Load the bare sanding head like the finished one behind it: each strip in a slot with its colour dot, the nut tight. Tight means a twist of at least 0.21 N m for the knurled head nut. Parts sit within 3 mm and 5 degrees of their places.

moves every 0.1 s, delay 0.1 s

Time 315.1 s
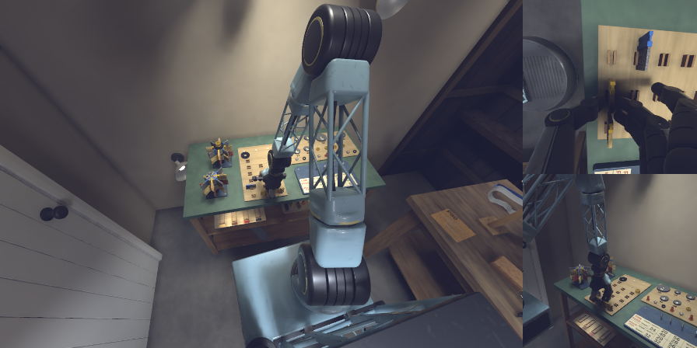C551 R508712391487599507485491598014t500482676i530579678m500519678r470519678e536532360

Rm500491499
Rm500493499
Rt500504500m500490498
Rt500505499m500489497
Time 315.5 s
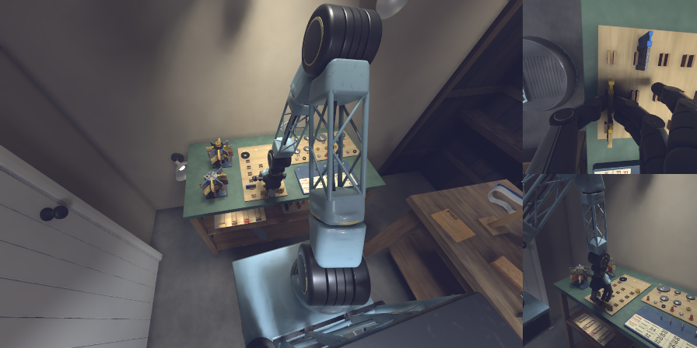C551 R508712391487599507485491598004t500485676i530579678m500513678r470519678e536532360

Rt500507498m500488496
Rt500508497m500486495
Rt500510496m500485494
Rt500511495
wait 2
R501495499
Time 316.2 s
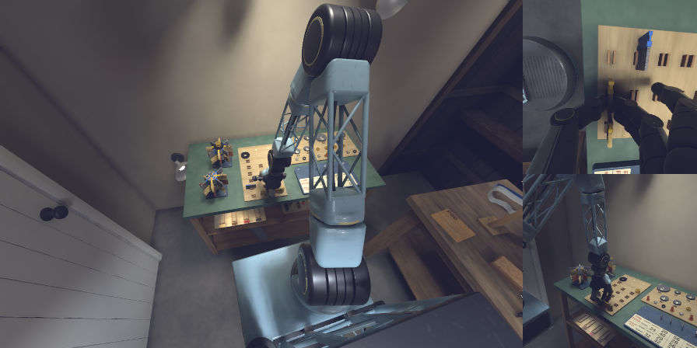C551 R508712391487599507485491598002t500487676i530579678m500513679r470519678e536532360

R500487500
R497470502500498500500
R491456506500494500500
R477446516500485500500t500501499m500492496
